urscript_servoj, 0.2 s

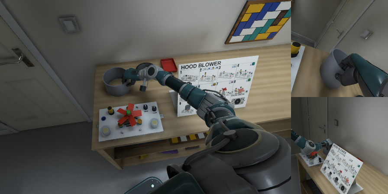R joints 29 40 -36 70 93 -33 -55, 639 -205 964, 29 23 -93, 72 59 37, 0, tips 16 39 124, 22 54 125, 5 51 124, -12 52 122, -28 62 109. Torso joints 902. Base. Head -30 55. Camera 116 -40 1612, 49 -28 -83, -49 -87 0
servoj([0.5080, 0.6906, -0.6269, 1.2252, 1.6274, -0.5798, -0.9612])
rq_move(255)
set_thumb([0.016, 0.039, 0.124])
set_index([0.022, 0.054, 0.125])
set_middle([0.005, 0.051, 0.124])
set_ring([-0.012, 0.052, 0.122])
set_little([-0.028, 0.062, 0.109])
set_torso([0.902])
set_base([0.000, 0.000, 0.0000])
set_head([-0.5171, 0.9684])

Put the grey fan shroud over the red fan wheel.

servoj([0.5111, 0.7078, -0.6279, 1.2508, 1.6217, -0.5871, -0.9367])
set_thumb([0.016, 0.060, 0.115])
set_index([0.020, 0.041, 0.119])
set_middle([0.005, 0.047, 0.122])
set_ring([-0.012, 0.048, 0.120])
set_base([0.000, 0.000, 0.0004])
